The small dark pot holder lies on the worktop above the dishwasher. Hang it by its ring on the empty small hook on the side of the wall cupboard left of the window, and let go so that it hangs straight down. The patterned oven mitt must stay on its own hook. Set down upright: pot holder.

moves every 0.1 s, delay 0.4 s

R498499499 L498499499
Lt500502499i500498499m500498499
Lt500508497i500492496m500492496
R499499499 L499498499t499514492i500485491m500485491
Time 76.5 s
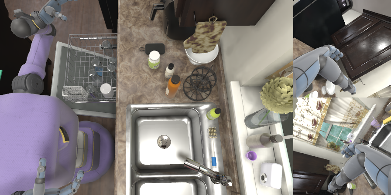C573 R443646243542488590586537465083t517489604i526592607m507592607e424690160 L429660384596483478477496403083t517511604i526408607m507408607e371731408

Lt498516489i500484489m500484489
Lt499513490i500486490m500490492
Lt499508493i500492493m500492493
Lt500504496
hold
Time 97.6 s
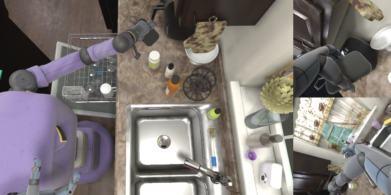C573 R443638243542488590586537465083t517489604i526592607m507592607e424684162 L500714394510586551429542443076t516508605i526417607m507417607e425737375

L498497498501501500500
L500495492503503502500
L503494485506506503500
L506492478509508504500
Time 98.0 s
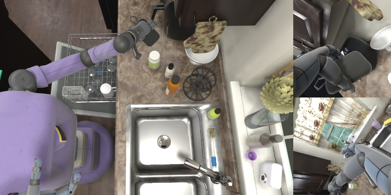C573 R443639243542488590586537465083t517489604i526592607m507592607e424684161 L500715395510585551429542443076t516508605i526417607m507417607e426738372

L507491474510509505500
L508489470511511506500
L508489469512512506500
L508489468513512506500
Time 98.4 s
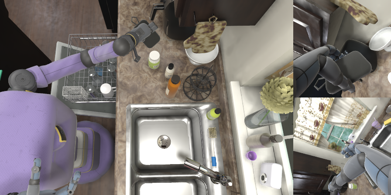C573 R443639243542488590586537465083t517489604i526592607m507592607e424684161 L501713390511582556425544451076t516508605i526417607m507417607e426737372

L509489468513512506500
L509489470513512506500
L510490471512512506500
L511490473512512506500
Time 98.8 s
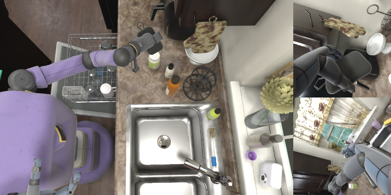C573 R443639243542488590586537465083t517489604i526592607m507592607e424684161 L505709378514572567414543472076t516508605i526417607m507417607e429736368

L512490475513512507500t501481503
L515489477513512506500
L517490479513512506500
L519490483513511506500
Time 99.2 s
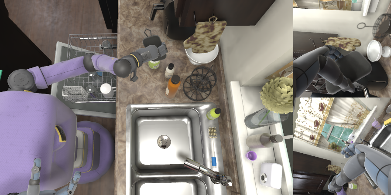C573 R443639243542488590586537465083t517489604i526592607m507592607e424684161 L511705365522560577407538496076t516508605i526417607m507417607e432733364

L522490488513511507500
L527490494513511507500
L530491499513511506500
L530491503513510506500
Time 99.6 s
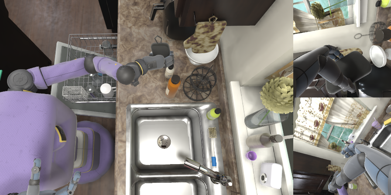C573 R443639243542488590586537465083t517489604i526592607m507592607e424684161 L518701355531546583406527520076t517509605i526417607m507417607e435729360

L528492505511509505500
L524493505509508504500
L518494503507506503500
L509496502504504502500
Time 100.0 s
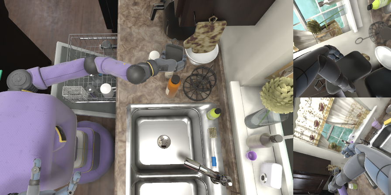C573 R443639243542488590586537465083t517489604i526592607m507592607e424684161 L531697353540533586408511539076t517509605i526417607m507417607e437722356

Lt499481503
hold
hold
hold
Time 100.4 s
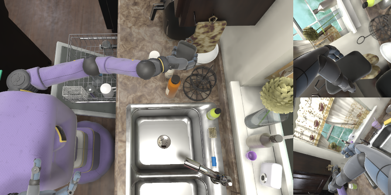C573 R443639243542488590586537465083t517489604i526592607m507592607e424684161 L542695355547524585412500548076t517509605i526417607m507417607e439714351

hold
hold
L498499501
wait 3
L498489501
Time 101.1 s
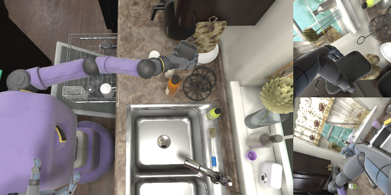C573 R443639243542488590586537465083t517489604i526592607m507592607e424684161 L542695355548524585413500549076t517509605i526417607m507417607e439714351

L499478503
L500469505
L501467508
L502476512
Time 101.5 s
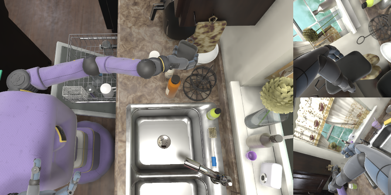C573 R443639243542488590586537465083t517489604i526592607m507592607e424684161 L542695355548524585413500549076t517509605i526417607m507417607e439714351

L503490516
L503499517
L502502515
L499504513
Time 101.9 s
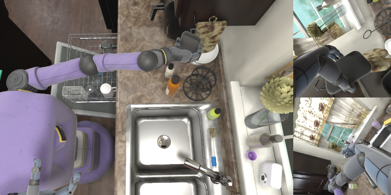C573 R443639243542488590586537465083t517489604i526592607m507592607e424684161 L543682358548524585413500549076t517509605i526417607m507417607e439704347

L497505510
L497507506
L497507503
Lt498482503
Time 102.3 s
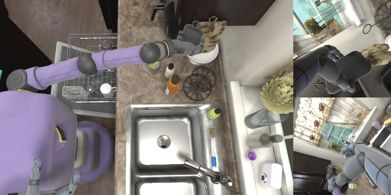C573 R443639243542488590586537465083t517489604i526592607m507592607e424684161 L545682365548524585413500549076t517509605i526417607m507417606e438700346

hold
hold
hold
L498499500
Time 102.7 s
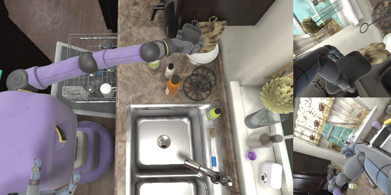C573 R443639243542488590586537465083t517489604i526592607m507592607e424684161 L545685367548524585413500549076t517509605i526417607m507417607e438703349

L498500500
L498502500
L497504500
L497505500t500482504
L498499500
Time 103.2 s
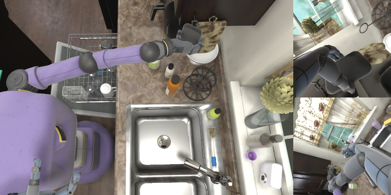C573 R443639243542488590586537465083t517489604i526592607m507592607e424684161 L545685367548524585413500549076t516509605i526418607m507418607e438703349

hold
Lt503480504i500514500m500508500
hold
hold
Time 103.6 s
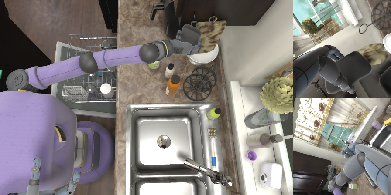C573 R443639243542488590586537465083t517489604i526592607m507592607e424684161 L545687367548524585413500549076t514510604i526418607m507418607e438705350

hold
Lt501483504i500513500m500507501
Lt501493502i500506500m500503500
Lt500501500i500499500m500499500
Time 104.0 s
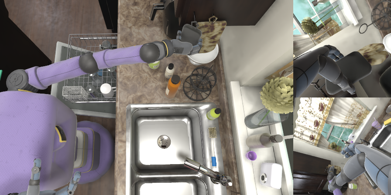C573 R443639243542488590586537465083t517489604i526592607m507592607e424684161 L545686367548524585413500549076t516510604i526418607m507418607e438704350

Lt500503499i500497500m500497500
Lt500504498i500496500m500496500
Lt501509495i500482495m500482495
Lt501513492i500483494m500482494
Lt497507496m500487495
Lt500501499
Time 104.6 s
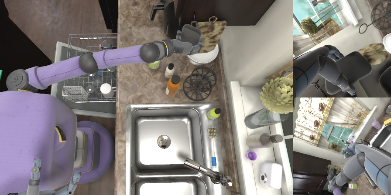C573 R443639243542488590586537465083t517489604i526592607m507592607e424684161 L545686367547524585413500549080t515512604i526416607m507416607e438704350

Lt501498501i500499499
hold
L496498498
L494498494
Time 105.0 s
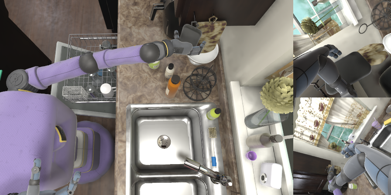C573 R443639243542488590586537465083t517489604i526592607m507592607e424684161 L545687367548524585413500549083t516522599i526401602m507401602e438704350

L491499488
L488500482
L481499475
L473498469
